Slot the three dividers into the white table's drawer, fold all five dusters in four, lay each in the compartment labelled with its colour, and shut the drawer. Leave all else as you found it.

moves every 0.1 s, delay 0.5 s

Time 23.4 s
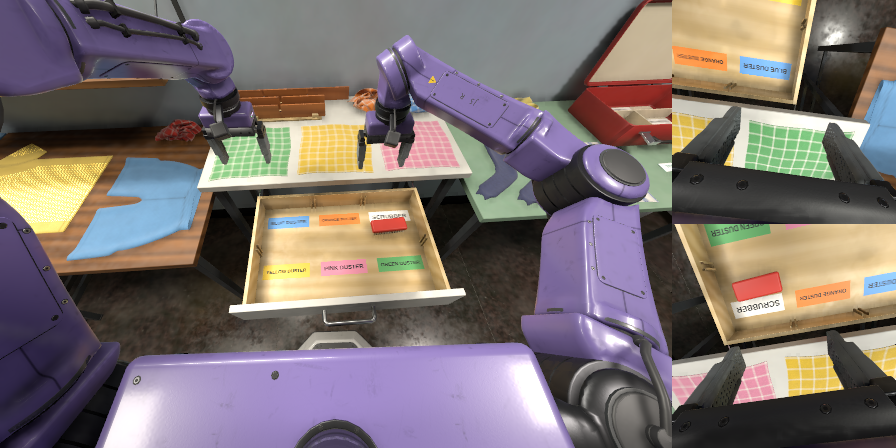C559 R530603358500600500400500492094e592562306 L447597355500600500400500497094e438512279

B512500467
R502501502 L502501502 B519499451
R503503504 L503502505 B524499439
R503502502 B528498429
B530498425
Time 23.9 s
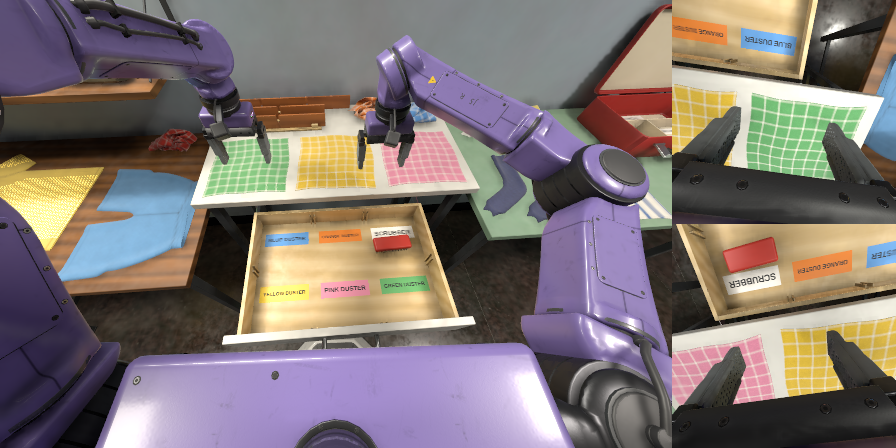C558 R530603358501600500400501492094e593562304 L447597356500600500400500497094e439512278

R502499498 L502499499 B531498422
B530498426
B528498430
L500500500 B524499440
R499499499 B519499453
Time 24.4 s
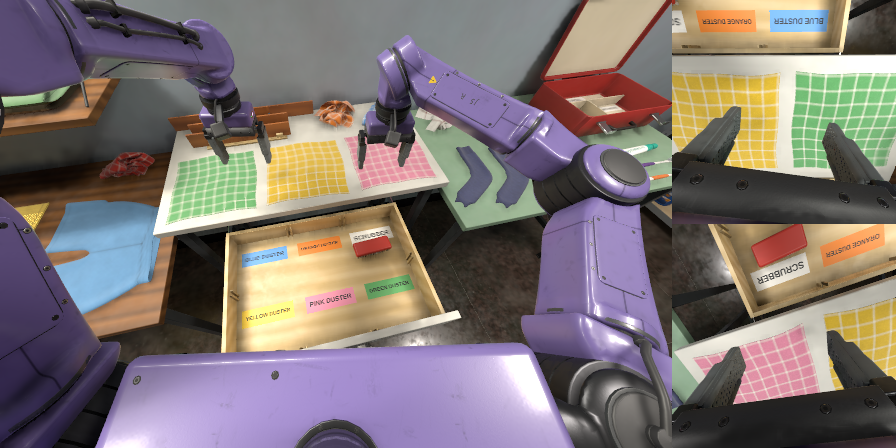C558 R530603358501600500400501493094e595562303 L447597356500600500400500497094e440512281

B513499468
L498499497 B506500484
R497499499 L497499498
hold
hold
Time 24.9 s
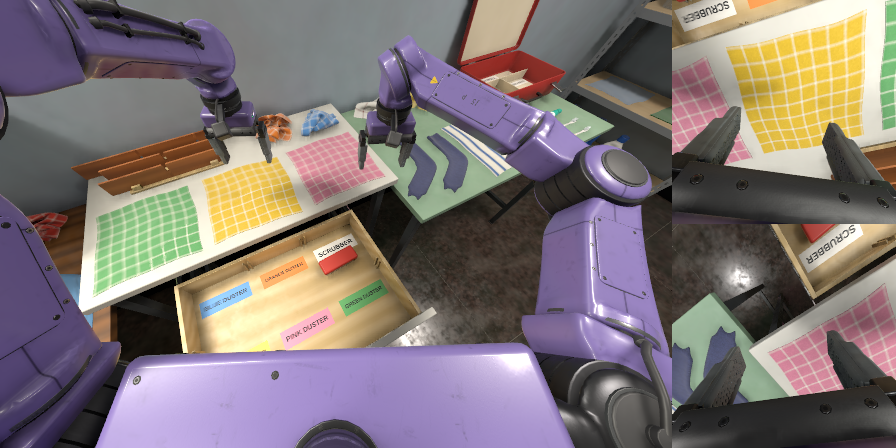C559 R530603358500600500400500493094e594562303 L447597356500600500400500497094e439512279

hold
hold
L500500500
hold
hold
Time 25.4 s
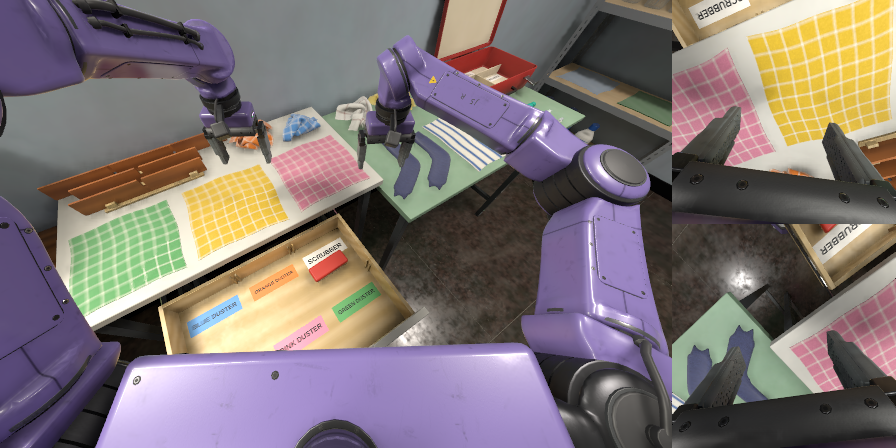C558 R530603358500600500400500492094e592562305 L447597356500600500400500497094e439512278

hold
hold
L484502502500506500493
L467504504500513500486
L451506506500518500500
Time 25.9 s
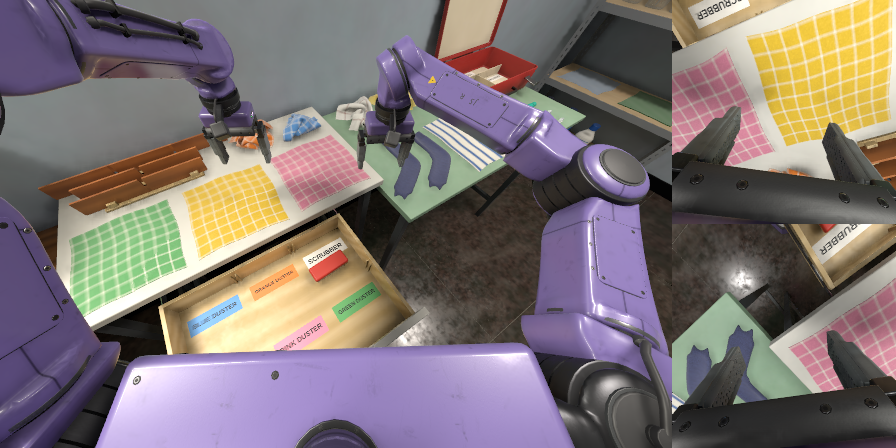C558 R530603358500600500400500492094e592562304 L447597356500600500400500497094e438512278

L444507507500521500493
L443508507500521500500
L444507507500522500493
L445507506500521501500
L444507506500521501494
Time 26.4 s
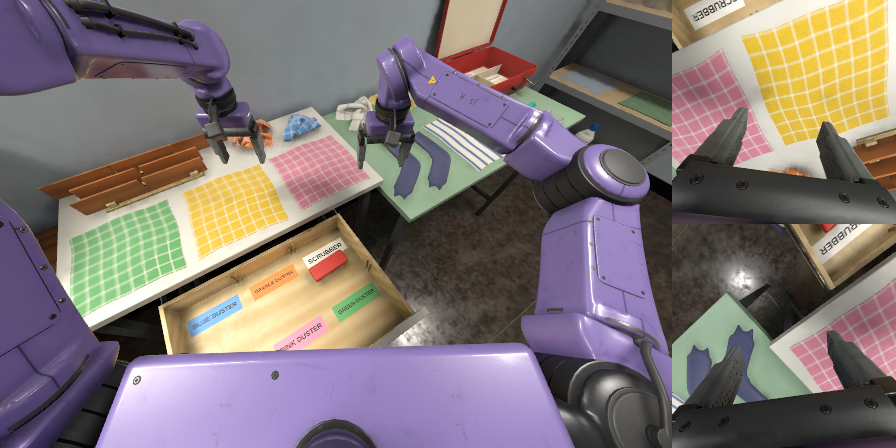C558 R530603358500600500400500492094e592562304 L443597356500600500400500502080e436512278

L444507507500521501500
L444507507500522500493
L444507507500522500500
L444507507500521500493
L444507507501521500500
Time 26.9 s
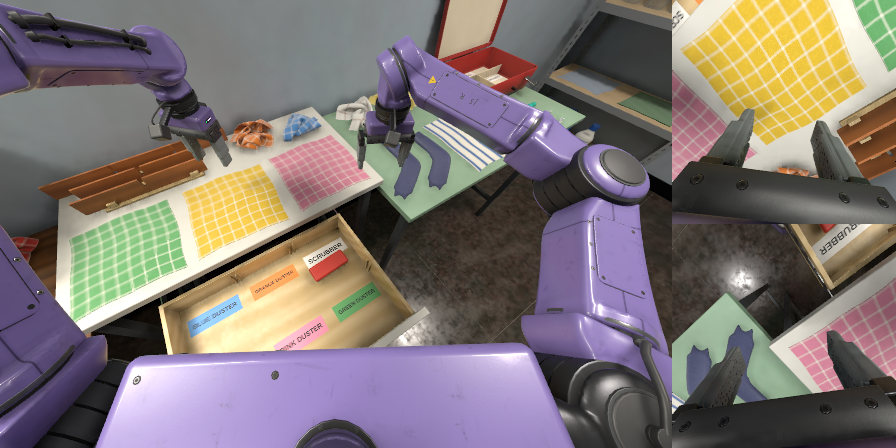C558 R530603358500600500400500492094e592562304 L420600359500600500405500533060e420518280

L444507507501521501493
L444507506501521501500
L444508507500521501493
L444507507500521501500
L447507507500520500500
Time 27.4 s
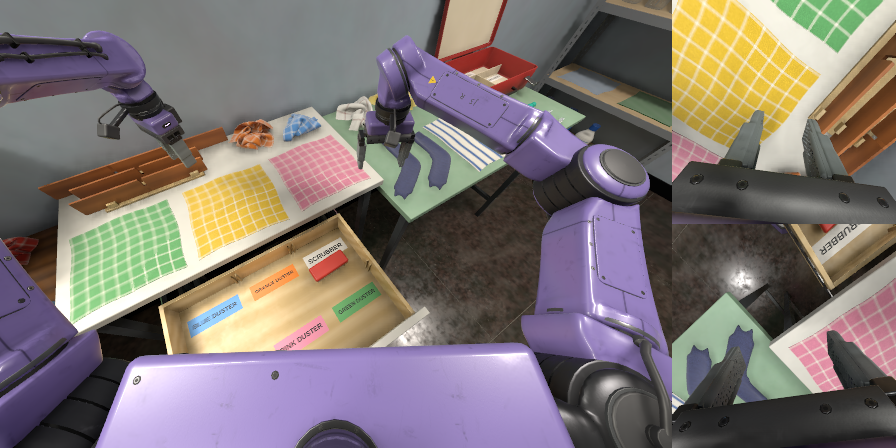C558 R530603358500600500400500492094e592562304 L398603362501600499419501558046e408526283

L461505504500515500500
hold
L492501501
hold
hold
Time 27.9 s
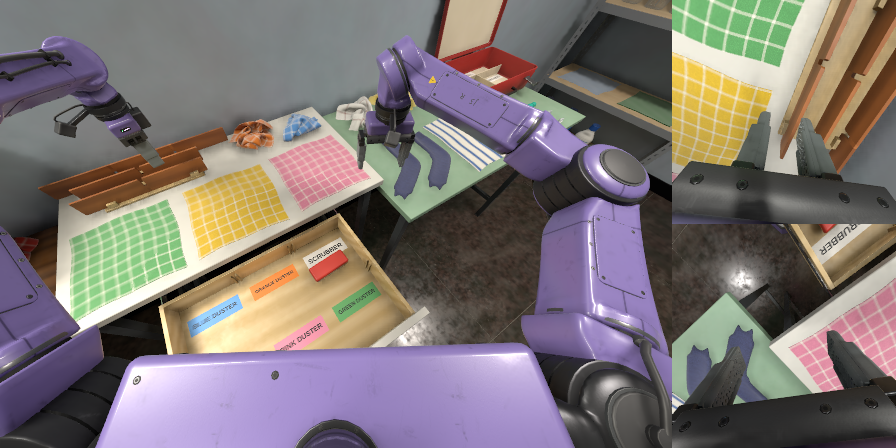C558 R530603358500600500400500492094e592562304 L377605365500600500439500579032e400538286

hold
L499512500
L500524500
L500535499
L500539500
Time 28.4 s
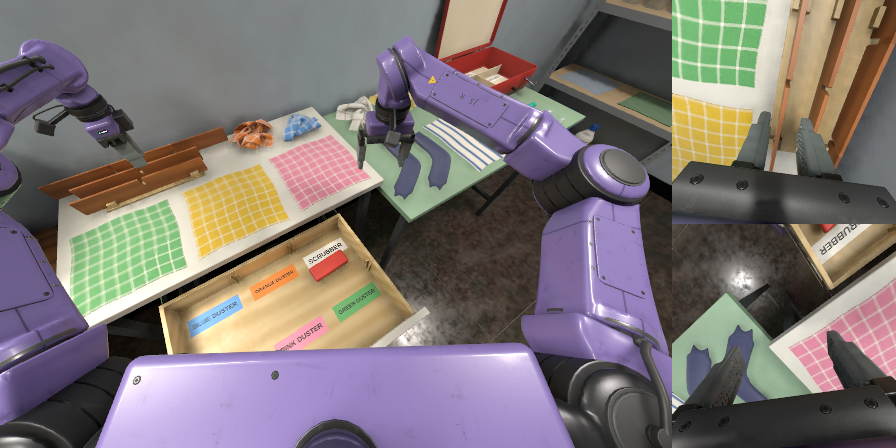C558 R530603358500600500400500492094e592562304 L369607366501600500447501585032e399542288

L500540500
L500538500
L501528500
hold
hold
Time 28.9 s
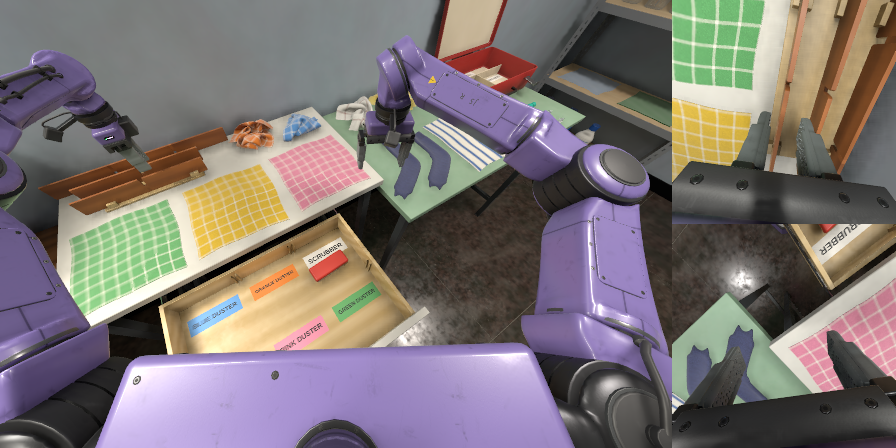C558 R530603358500600500400500492094e592562304 L369613366500600500447501585032e398545289

L500501499501500501468
hold
hold
L500500500500500500500
hold
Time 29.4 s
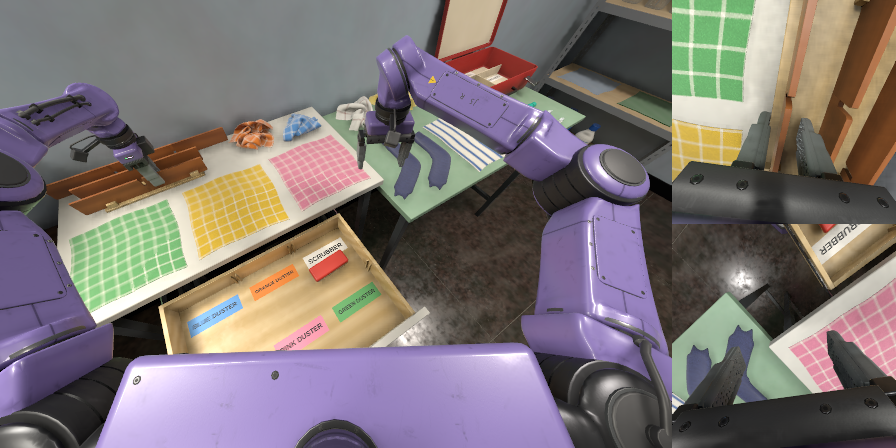C558 R530603358500600500400500492094e592562304 L369625366500600500447501585032e398548290

hold
hold
hold
L500494500
L500488500
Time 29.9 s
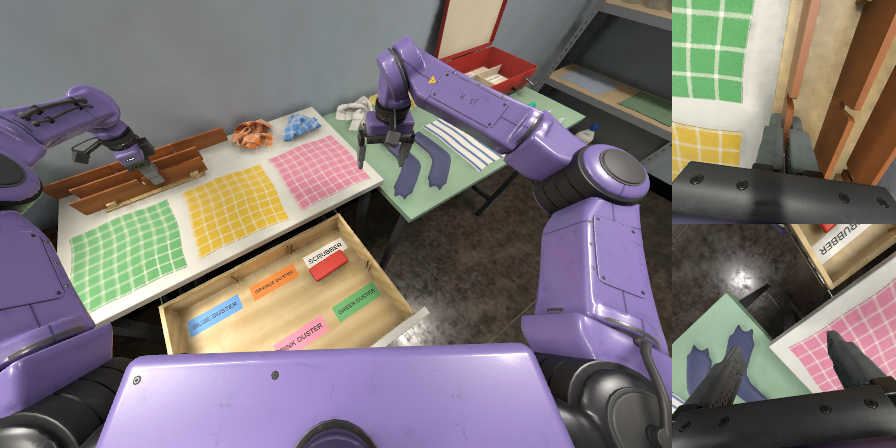C558 R530603358500600500400500492094e592562304 L369625366500600500447499585009e397547290

L500482500
L500478500
L500472500
L500467500
L500462500
L501462499
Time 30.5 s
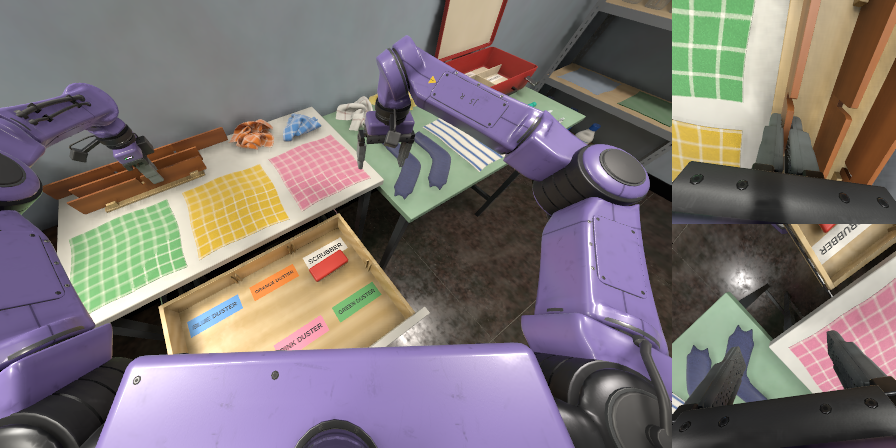C558 R530603358500600500400500492094e592562304 L369623366500600500447500585009e398547289

L501471499
hold
hold
hold
hold
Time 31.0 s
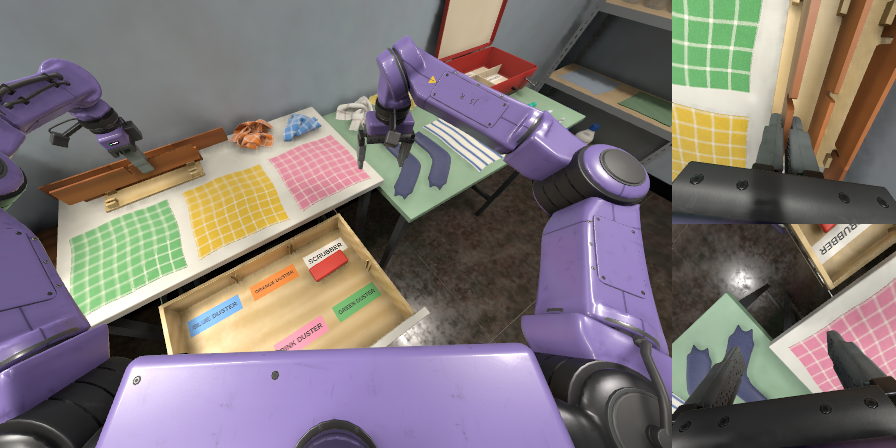C558 R530603358500600500400500492094e592562304 L369612366500600500447500585009e398544288

hold
L518499496500495500500
L536500492500489500500e503475487
L551500489500485500500
L558499486500483500500
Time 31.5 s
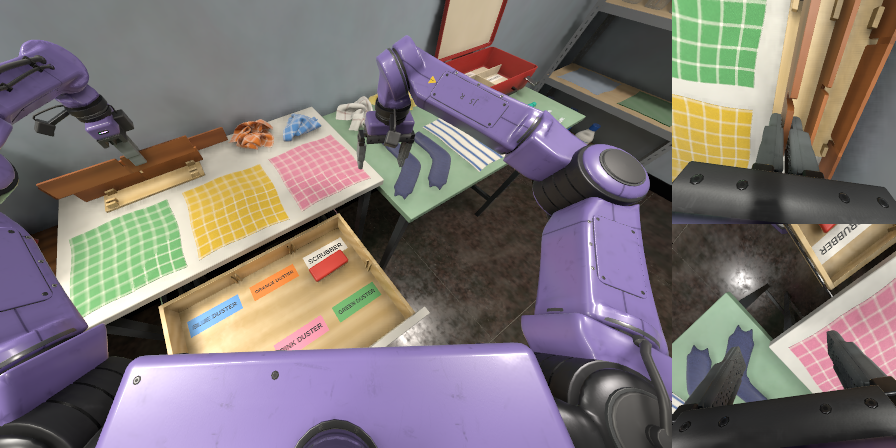C558 R530603358500600500400500492094e592562304 L369607366500600500447500585009e399541288

L559499486500482500500
L560500486499482500500
L559500486499482499500
L559500486499482499500
L559500486500482499500
L559500486500482500500
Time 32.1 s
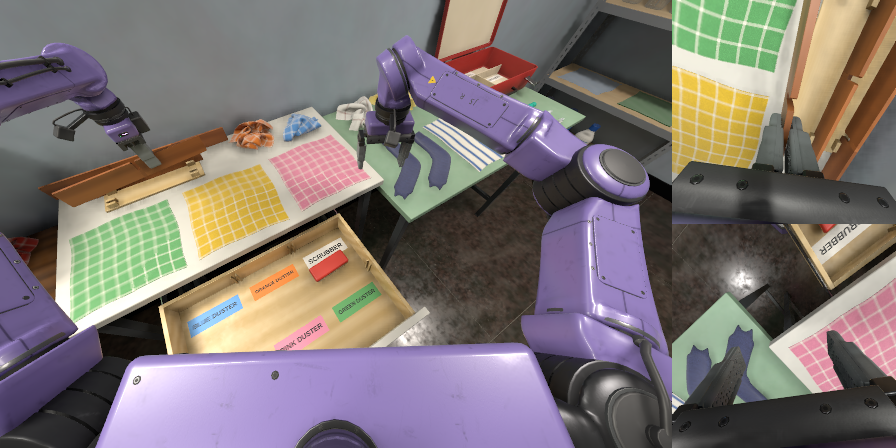C558 R530603358500600500400500492094e592562304 L384607363500600501435499576009e402530282

L556502487500481500500
L554505488499479500500
L551507488499478499500
L550508488499478499500
L549507488500478500500
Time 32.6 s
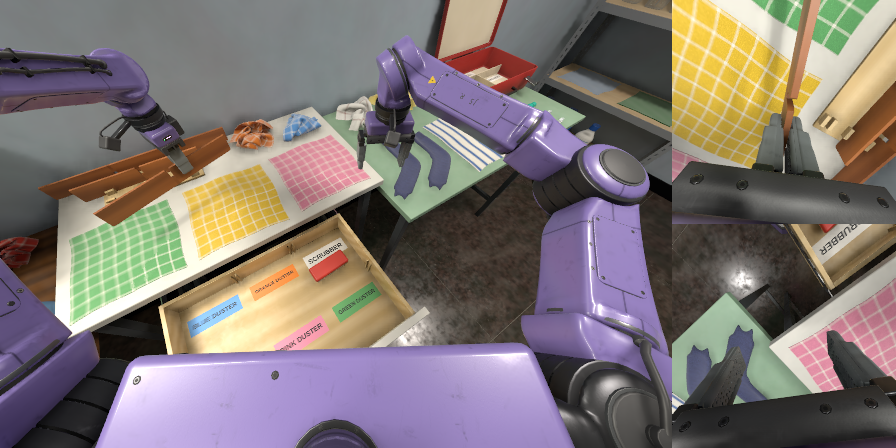C558 R530603358501600500400501492094e592562304 L406607358500600500418500558009e412520279

L549507488500478500500
L550507489500478500500
L549507489500478500500
L549507489500478500500
L549508488500478500500
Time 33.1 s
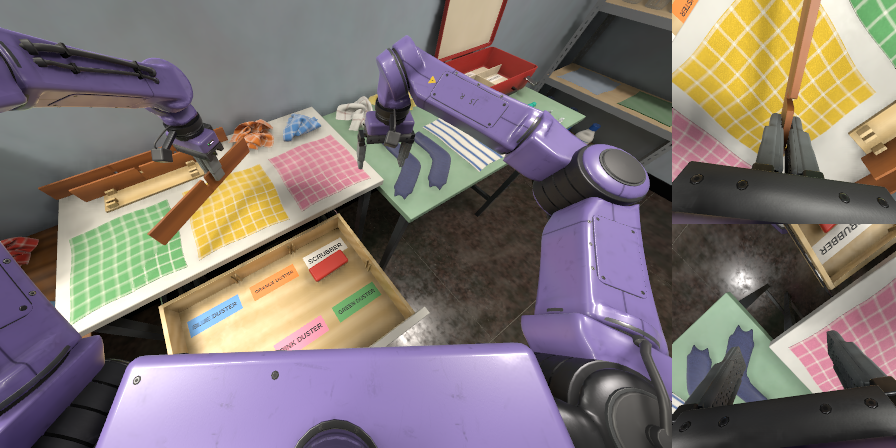C558 R530603358501600500400501492094e592562304 L427609353500600500405500532009e425515278

L549508488500478499500
L549508489500478499500
L549507489500478499500
L549507489500478500500e532503496
L550507489500478500500e525503497
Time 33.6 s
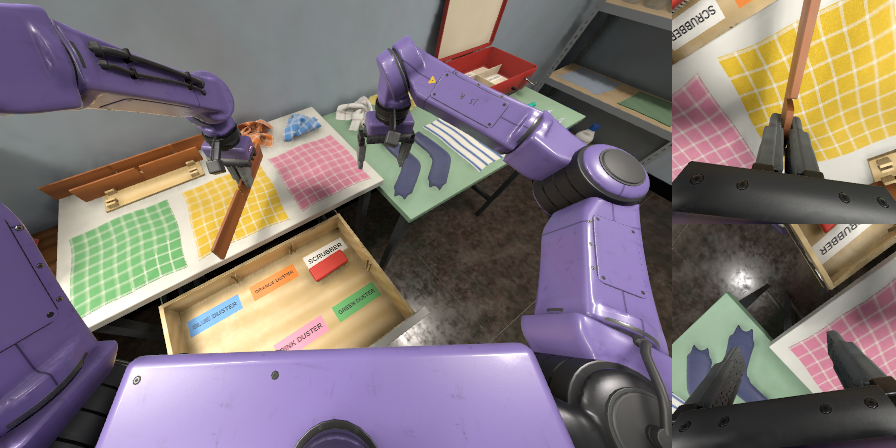C558 R530603358501600500400501492094e592562304 L446612349499600500400499503009e440512278

L550508489500478500500e518504500
L549508489500479499500e513505502
L546507489500480499500e510505503
L534505492500485499500e507504503
L520502495e503502502
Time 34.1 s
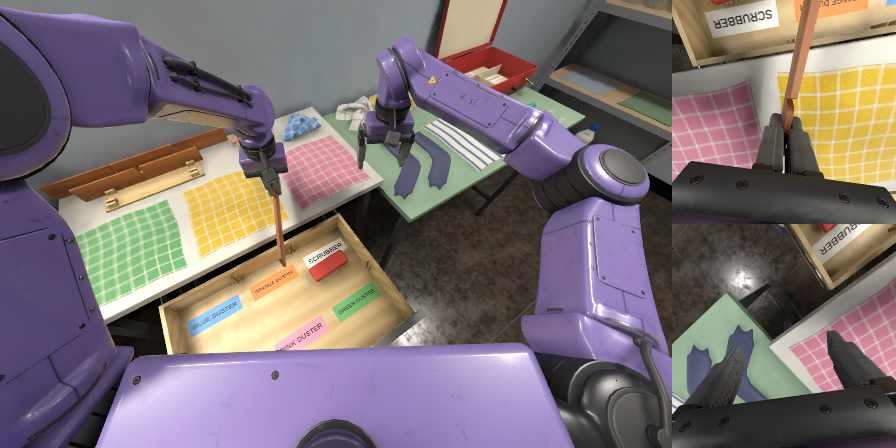C558 R530603358500600500400501492094e592562304 L463615345500600500403500476009e451512276

hold
hold
hold
hold
B499500500
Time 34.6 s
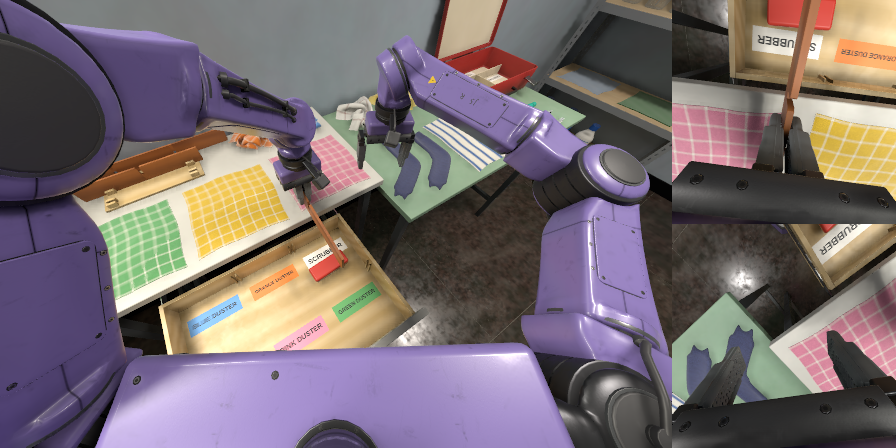C558 R530603358500600500400500492094e592562304 L482618341500600500414500449009e457514277

B492500500
B479500500
B463500501
B450500501
B441500501
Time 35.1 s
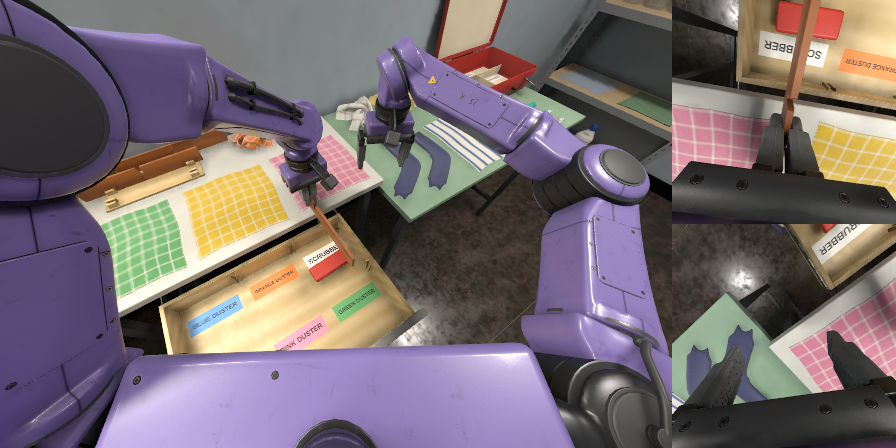C558 R530603358500600500400500492094e592562304 L483618340500600500415500448009e457514277

B438500501
B439500501
B445500500
B454500500
B468500500
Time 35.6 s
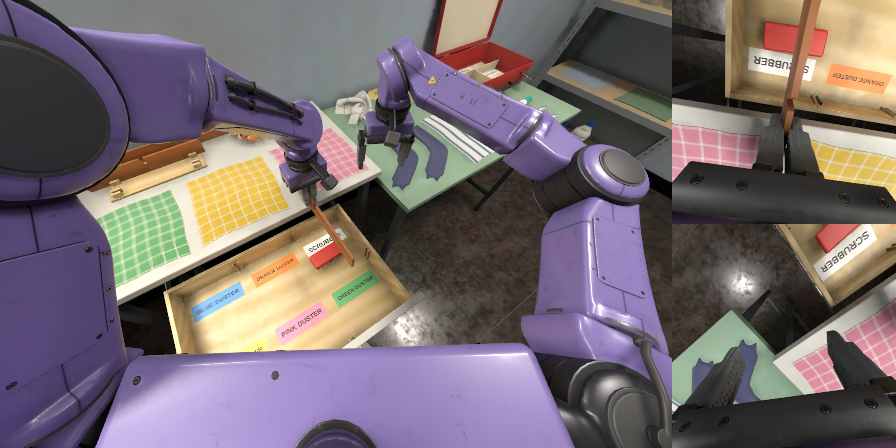C559 R530603358500600500400500492094e592562303 L483618340500600500415500448009e457514276

L500501502 B484500500
hold
hold
hold
hold
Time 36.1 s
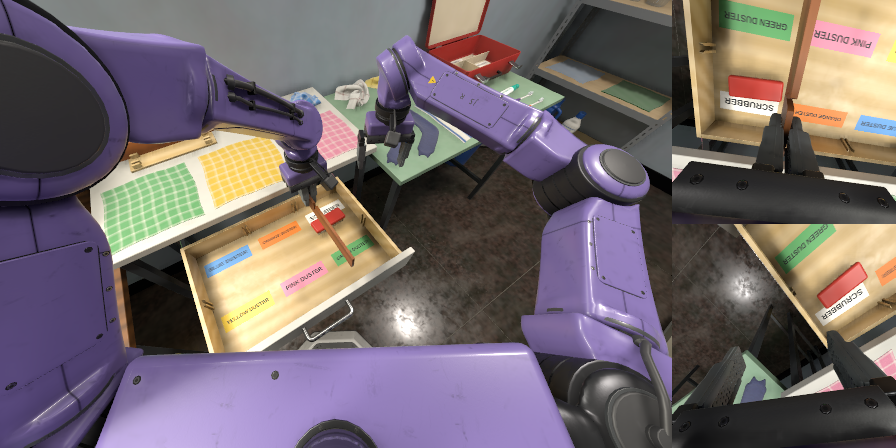C558 R530603359500600500400500492094e592562305 L483618341500600501415500448009e457514278

hold
hold
hold
L500514502e495506509
L500527501e495512517
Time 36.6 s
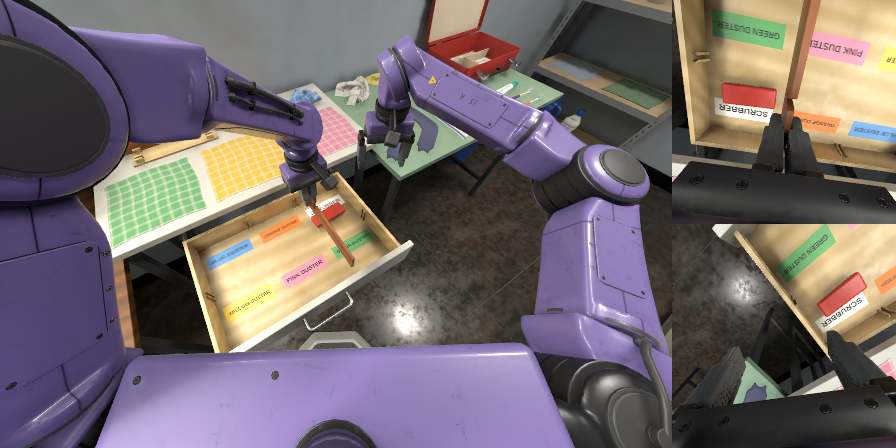C559 R530603358500600500400500493094e592562303 L483618340500600500415500448009e457514276

L499538501
L499540502
L499531502500499500500
hold
hold
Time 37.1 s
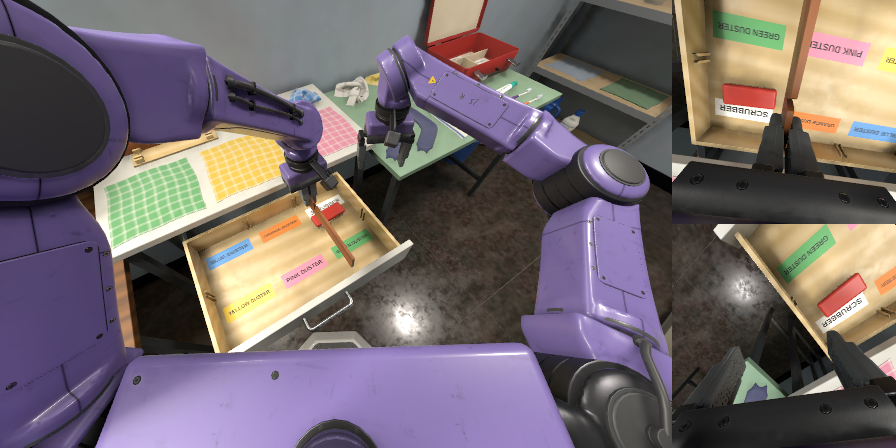C558 R530603358500600500400500492094e592562304 L483619340500600500415500448009e456516279

L500501499500500500500
hold
hold
L500503500
L500506500e495504506
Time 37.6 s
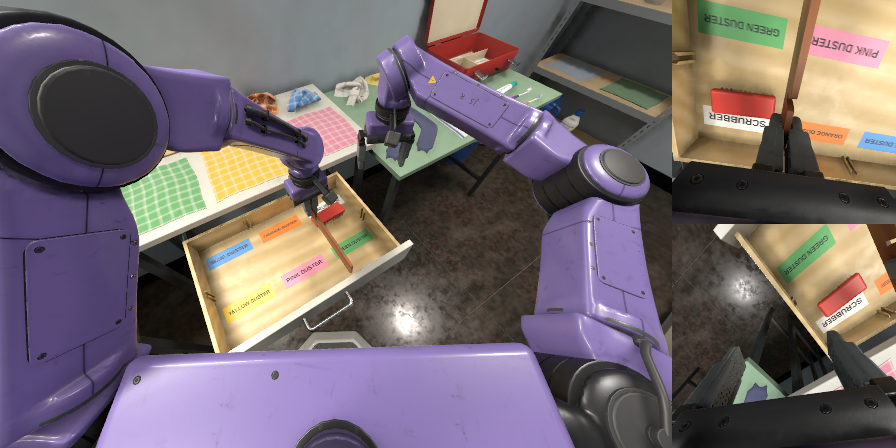C558 R530603358500600500400500492094e592562304 L483632341500600500415500447009e457520284

L500509500e494505508
L500510500e493506509
L499511500
L500511500
L500511500
